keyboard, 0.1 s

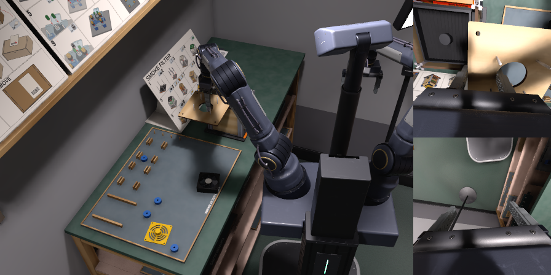R 510 1072 1321, 0 100 0, -99 0 15, 110. L -56 1146 1396, -1 100 -1, -40 -1 -92, 54. Base. Camera 1345, -5 70 71, 100 7 0

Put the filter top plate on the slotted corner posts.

L> d17 r5 w17 x10
